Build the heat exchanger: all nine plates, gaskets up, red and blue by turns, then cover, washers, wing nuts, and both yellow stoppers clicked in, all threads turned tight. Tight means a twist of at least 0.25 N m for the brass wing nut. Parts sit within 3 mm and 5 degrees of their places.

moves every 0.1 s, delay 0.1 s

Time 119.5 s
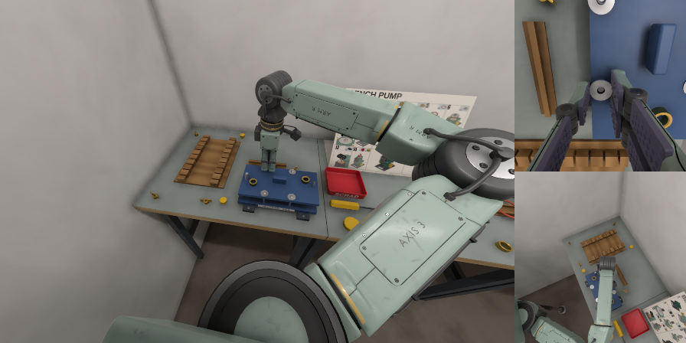C548 R508607354500600500483500401021e573548292

R500505500
hold
R500501500
hold
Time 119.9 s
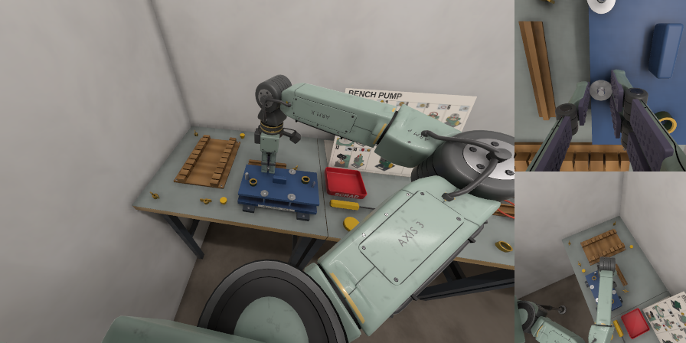C548 R508608354500600500483500401021e573549292

hold
R500500500500500500510
hold
hold
hold
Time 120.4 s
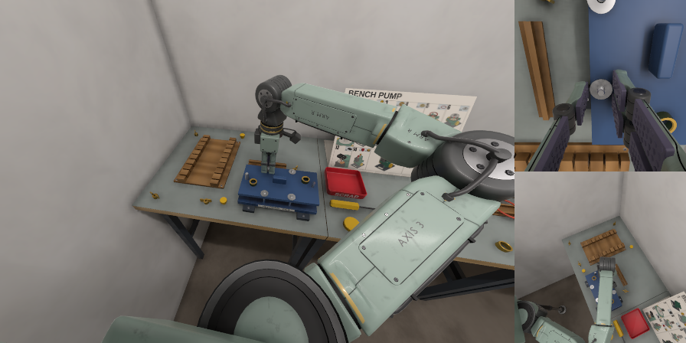C548 R508608354500600500483500401031e573549292

hold
hold
R500495500
R500488500e499498500
R499481500500498500500
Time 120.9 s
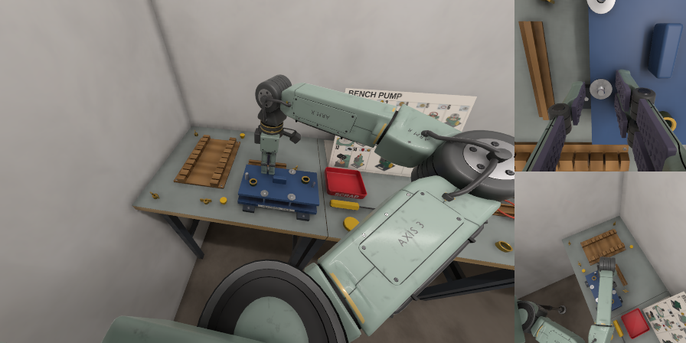C548 R508608354500600500483500401031e573549292

R496476499500493500500
R490479496500483500500
R482490492500471500500
R476498490500460499500
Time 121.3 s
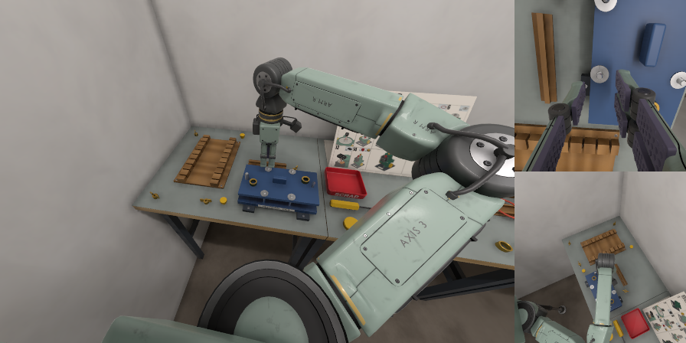C548 R505598353499600500501500400031e572547293

R472501489500452499500e493515520
R470500488500449500497e491517522
R470500487499448500500e489515522
R470500487499447500500e487514523
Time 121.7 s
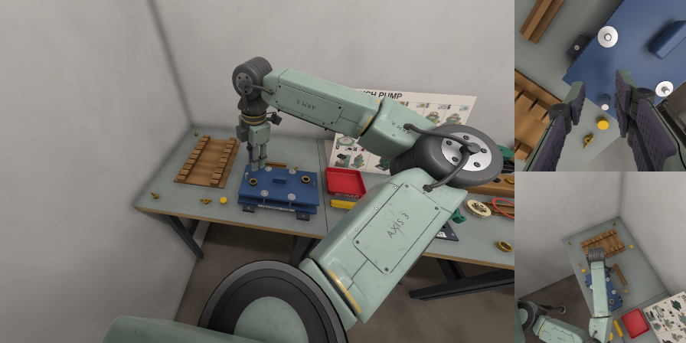C548 R493598348500600500567500426029e568553302

R469501487500447500500e486507520
R469501487500448500500e484497516
R470500487500448500500e483500517
R470503487499448500500e482508520
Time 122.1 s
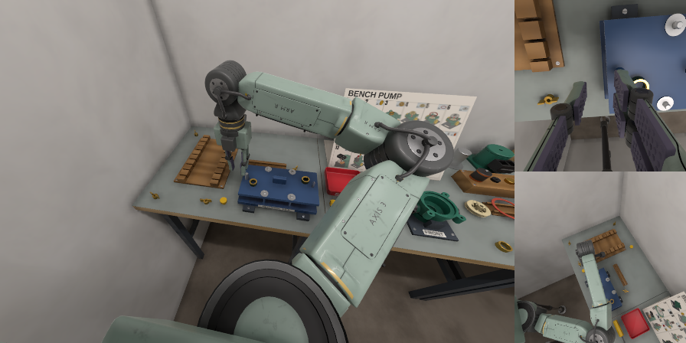C548 R480598343501600500600499495028e561554311

R470508488499448501500e481502517
R469515488500447501500e481505517
R470521487500449500500
R470527487500448500500
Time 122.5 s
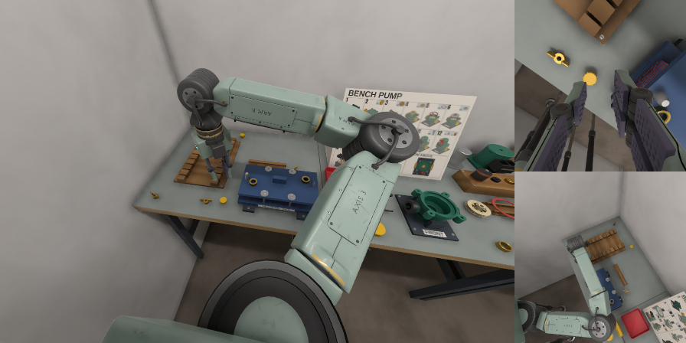C548 R466603337500600500574499567028e552558319

R471528488500450501500
R476526490500458501500
R483524493500470500500
R491518496500483500500
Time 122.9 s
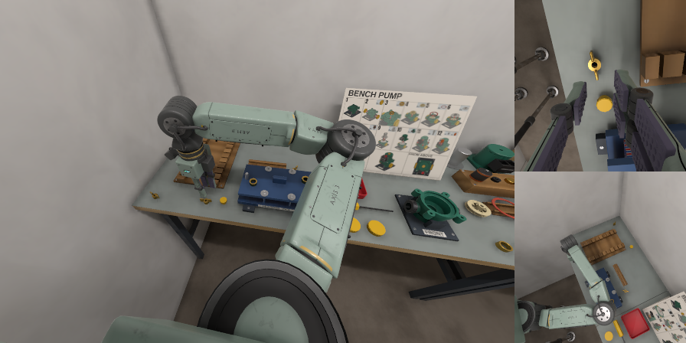C548 R455614333500600500516500599028e544567326

R497512498
R500506499
hold
R500500501
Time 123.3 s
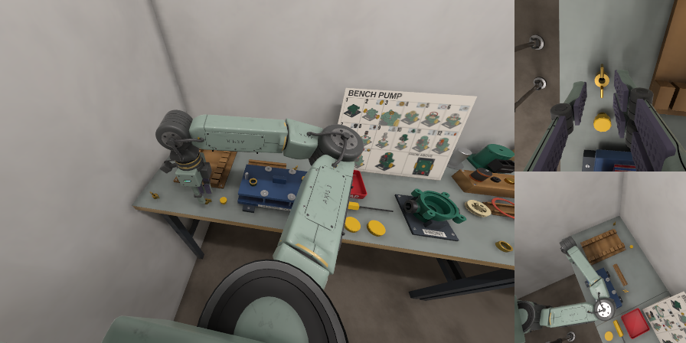C548 R454619332500600500506500600028e543569327

hold
R500500500
R500504500
R500511500
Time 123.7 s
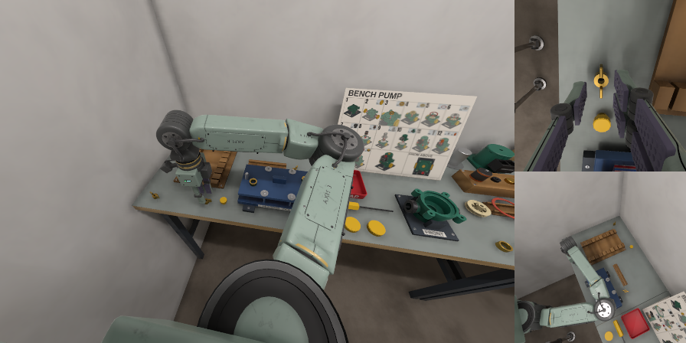C548 R454619332500600500506500600028e543569327

R500516501
R500518501
R500514500
hold
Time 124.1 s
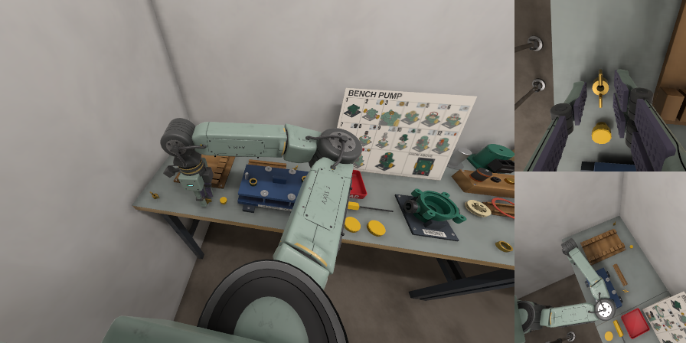C548 R454626332500600500506500600028e543572327

R500501500
R500500500500499500479
hold
hold
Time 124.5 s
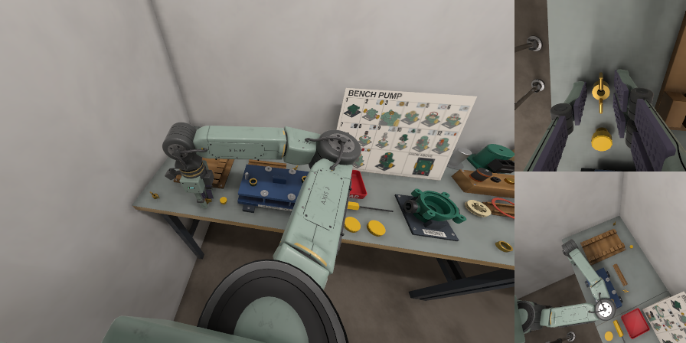C548 R454627332500600500506500600028e544573327

hold
hold
hold
hold
